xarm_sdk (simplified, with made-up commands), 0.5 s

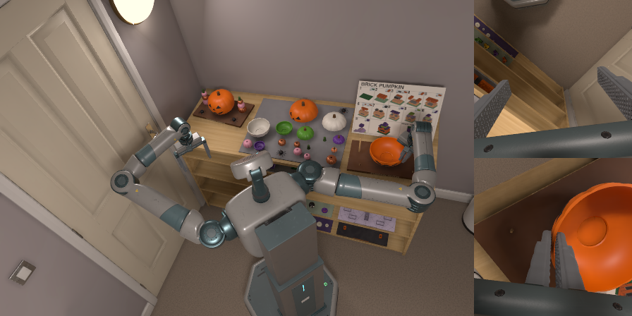R 31 -774 85, 17 2 -98, 98 13 17, 7. L 507 127 293, 0 0 -100, 0 100 0, 128. Base. Camera -650 233 1581, 62 -17 -76, -47 -86 -20
right.set_servo_cartesian([31.0, -773.8, 84.9, 170.0, 0.1, 97.7])
right.set_gripper_position(49)
left.set_servo_cartesian([506.6, 127.3, 293.0, 179.9, -0.1, -179.9])
left.set_gripper_position(850)
base.move(0.0, 0.0, 0.0)

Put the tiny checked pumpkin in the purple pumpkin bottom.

right.set_servo_cartesian([30.6, -773.9, 83.4, 170.0, 0.1, 97.7])
right.set_gripper_position(148)
left.set_servo_cartesian([506.6, 127.4, 293.1, 180.0, -0.1, -179.9])
base.move(-0.2, -0.1, 0.0)
